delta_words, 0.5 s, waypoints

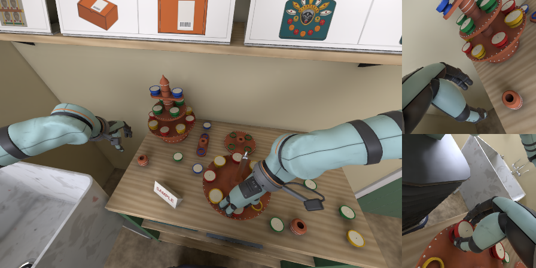R 87 414 124, 0 100 0, -96 0 -29, 31, tips 13 17 104, 18 61 105, 3 62 105. L -263 405 335, 0 100 0, -5 0 -100, 49, tips 13 -9 104, 18 -70 106, 3 -70 105. Base. Camera 1289, -1 74 67, 100 1 0

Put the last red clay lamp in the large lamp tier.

R down 11 close 15t501512497i500492498m500496499 L right 0 close 1t500500500i500501500m500501500 B500500500
